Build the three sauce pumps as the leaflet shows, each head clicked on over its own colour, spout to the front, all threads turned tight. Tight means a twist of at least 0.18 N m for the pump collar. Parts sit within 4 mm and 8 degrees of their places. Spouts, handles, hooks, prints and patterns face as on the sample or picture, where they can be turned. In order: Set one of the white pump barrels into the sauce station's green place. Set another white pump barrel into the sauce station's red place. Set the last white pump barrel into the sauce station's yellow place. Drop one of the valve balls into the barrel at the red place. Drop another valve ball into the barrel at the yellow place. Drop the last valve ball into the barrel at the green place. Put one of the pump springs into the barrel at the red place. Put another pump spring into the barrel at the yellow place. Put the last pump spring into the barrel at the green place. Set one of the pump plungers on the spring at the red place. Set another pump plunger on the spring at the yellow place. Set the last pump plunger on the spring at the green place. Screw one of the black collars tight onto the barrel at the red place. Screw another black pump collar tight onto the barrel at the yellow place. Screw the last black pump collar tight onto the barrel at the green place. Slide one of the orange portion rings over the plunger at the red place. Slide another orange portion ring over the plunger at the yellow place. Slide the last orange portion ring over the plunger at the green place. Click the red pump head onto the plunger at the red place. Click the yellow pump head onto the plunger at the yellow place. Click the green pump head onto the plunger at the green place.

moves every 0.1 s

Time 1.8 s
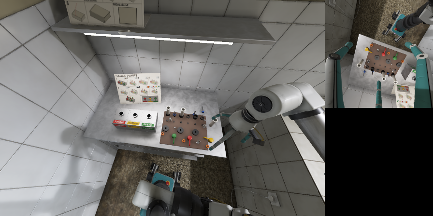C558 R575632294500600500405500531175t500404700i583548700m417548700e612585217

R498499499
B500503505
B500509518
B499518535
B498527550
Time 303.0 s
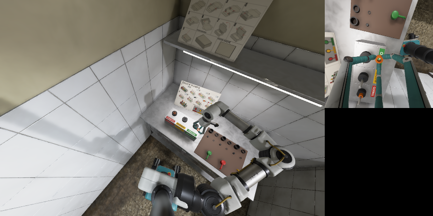C558 R576719337500600500418500443019t500485698i514509699m486508699e637644270

R462479548
R463484547
R466489544
R474496535
R482502525
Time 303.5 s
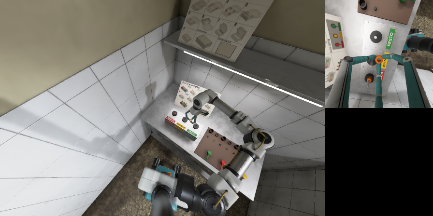C558 R562714356500600499418500443019t500484698i514509699m486508699e623641290

R490503513
hold
hold
hold
hold
hold
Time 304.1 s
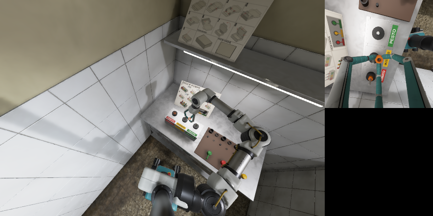C558 R560715358500600500418500443019t500484698i514509699m486508699e621641293

hold
R495500505
R491501512e491499509
R487503519
R486505522
R488508519i488494496m509497498
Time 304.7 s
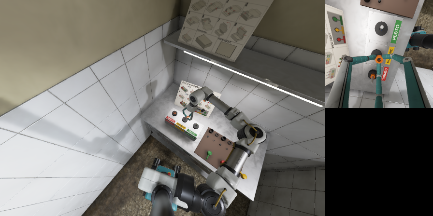C558 R557716364500600500418500443019t500484698i514509699m486508699e616641298

R491511513
R494511506
R497510502
R498509500
R499508499
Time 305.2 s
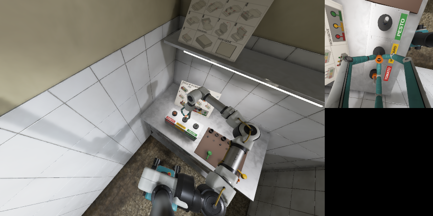C558 R555721368500600500418500443019t500485698i514509699m486508699e613643300

R499505499
R499502499
hold
hold
hold
R498506500
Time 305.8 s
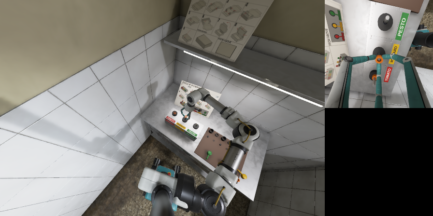C558 R555723367500600500418500443019t500485698i514509699m486508699e613644300

R498513500
R498521499t501505499m510497497
R499524499
R499522499
R499517499
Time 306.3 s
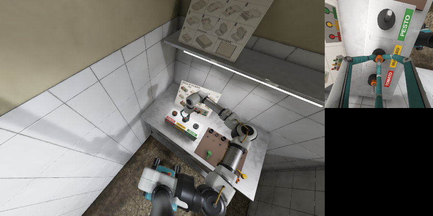C558 R555731367500600500418500443019t500484699i514509699m486508699e613649301

R498509499
R498504499
hold
hold
Rt500502499i494497498m505498498
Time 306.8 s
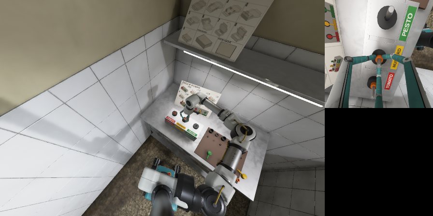C558 R555734368500600500418500443019t500484699i514509699m486508699e613650301

R499498499t500501500i499500500m500499500
Rt500499500i501501500m499500500
R499496499t500498500i502501500m499501500
R499492499t500498500i502501500m498502500
R498485500t500497500i502501500m498502500
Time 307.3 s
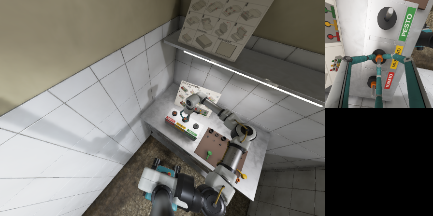C558 R555732367500600500418500443024t500482699i517510699m484510699e613649301

R498473500t500493500i506503500m494504500
R499462499m494503500
R501459496t500495500
R506463490500499500500
R515471479500498500500
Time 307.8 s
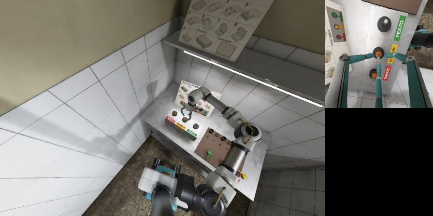C558 R557717366500600501418500442038t500475699i522513699m478513700e615643299

R526480467500498500500e529489469
R535489456499497500500
R539496450499497500500
R540502449499497500500
R540505449500497500500
